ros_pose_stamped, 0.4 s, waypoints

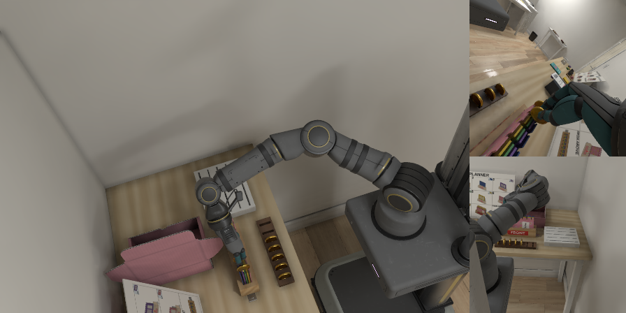R 521 -28 958, -1 8 -100, -13 99 9, 0, tips 14 35 104, 18 46 105, 3 45 105. Base. Camera 544 518 2195, -7 -57 -82, -95 29 -12
pose: {position: {x: 0.5209, y: -0.0282, z: 0.9578}, orientation: {x: 0.066, y: -0.997, z: -0.043, w: 0.004}}
gripper: {position: 0.0000}
thumb: {thumb_x: 0.0140, thumb_y: 0.0349, thumb_z: 0.1045}
index: {index_x: 0.0176, index_y: 0.0463, index_z: 0.1052}
middle: {middle_x: 0.0032, middle_y: 0.0451, middle_z: 0.1049}
base: {forward: 0.0000, left: 0.0000, turn_left: 0.000}

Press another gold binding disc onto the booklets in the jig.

pose: {position: {x: 0.5208, y: -0.0283, z: 0.9654}, orientation: {x: 0.066, y: -0.997, z: -0.042, w: 0.004}}
thumb: {thumb_x: 0.0189, thumb_y: 0.0711, thumb_z: 0.0804}
index: {index_x: 0.0159, index_y: 0.0218, index_z: 0.0912}
middle: {middle_x: 0.0045, middle_y: 0.0316, middle_z: 0.0973}
base: {forward: -0.0001, left: 0.0001, turn_left: 0.000}
